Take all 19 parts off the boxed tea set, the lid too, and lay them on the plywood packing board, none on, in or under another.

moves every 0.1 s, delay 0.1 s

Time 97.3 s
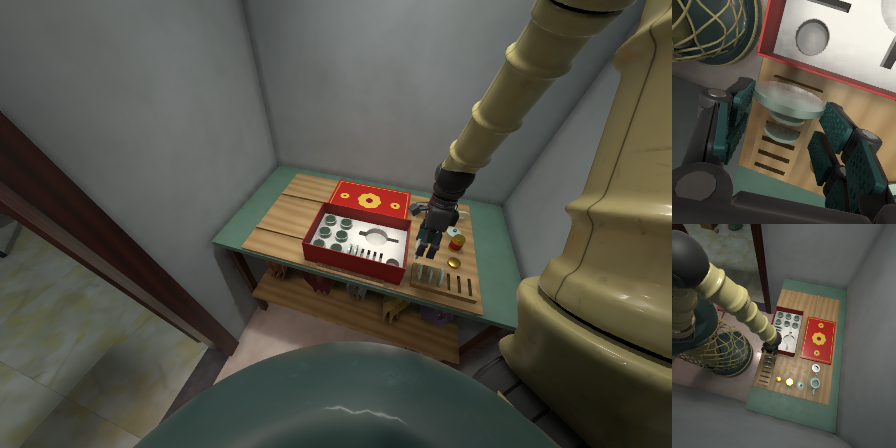C546 R577632358493598483530518594061e577464322 E486547

R548512484e527507503
R544521486e526513510
R538529488e527520517
R527535492
R516536495
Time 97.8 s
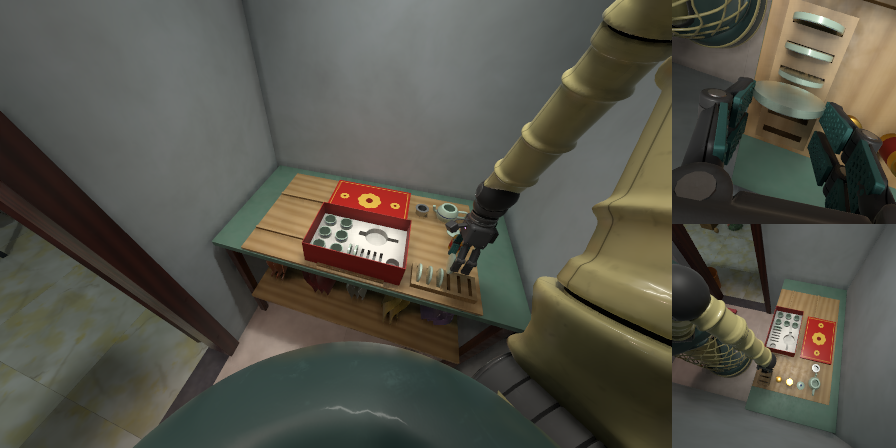C546 R600642350494598483530518594061e591470325 E486547

R507530497
R502520500
R500509500
hold
hold
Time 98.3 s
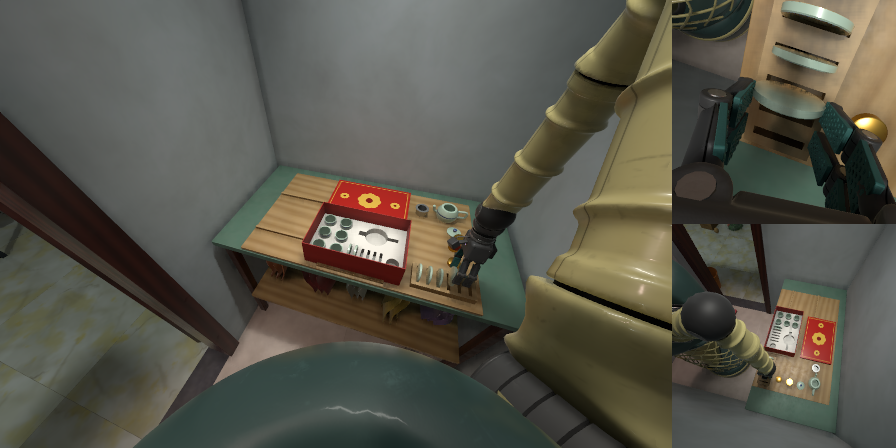C546 R604656349495598483530518594061e597481335 E486547

hold
R500500500
R499500500
R499501500
R501503500
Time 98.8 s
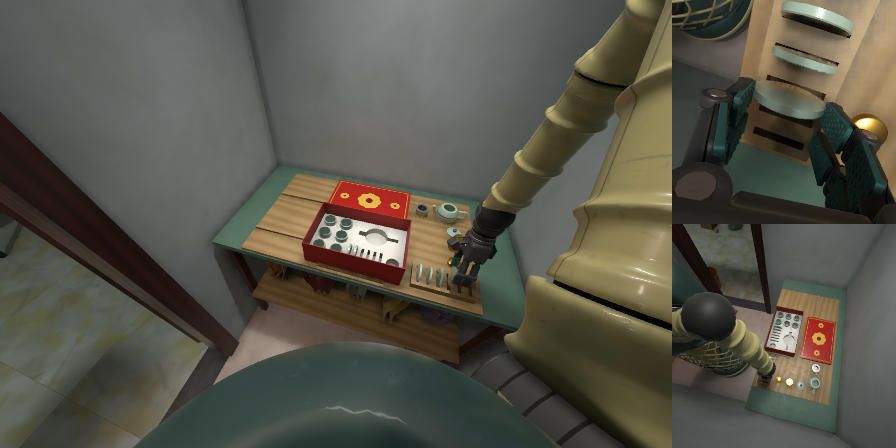C546 R604656349495598483530518594061e597481335 E486547

R502508500
R501513500
R500515500
R499513499
R499507499
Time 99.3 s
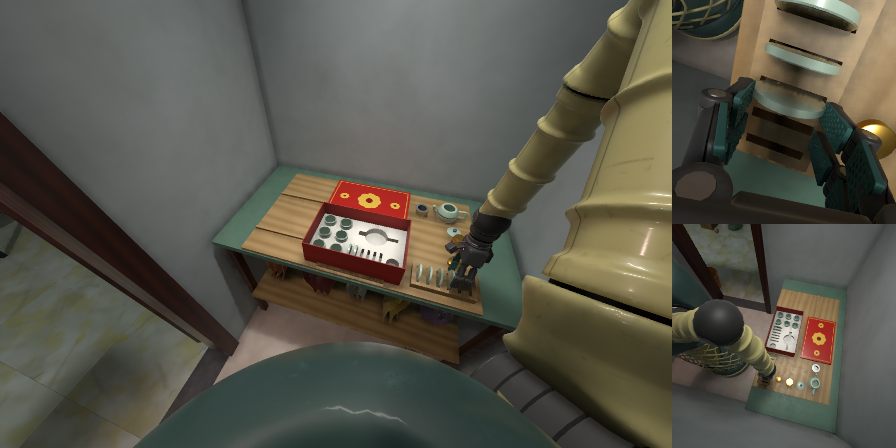C546 R605662349494598483530518594061e599486339 E486547

R500502500
R500501500
hold
hold
R500501500500500500514
R500501500500500500512
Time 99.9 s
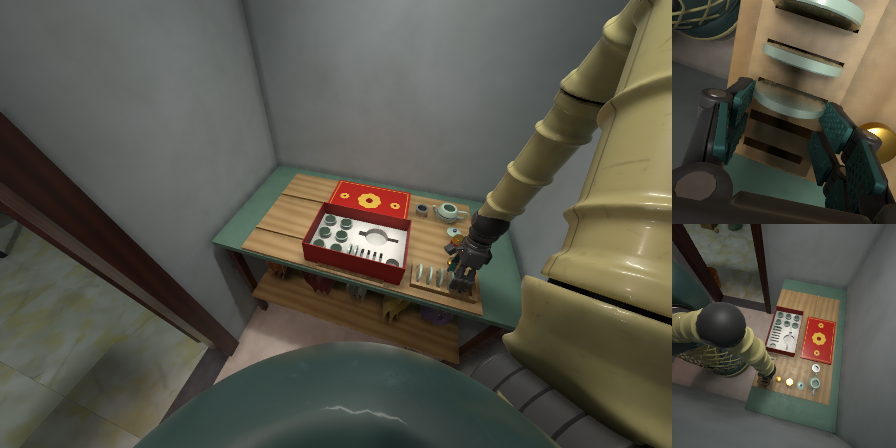C546 R605663349494598483530518594061e600488340 E486547

hold
hold
R499491501
R500476503
R499465506
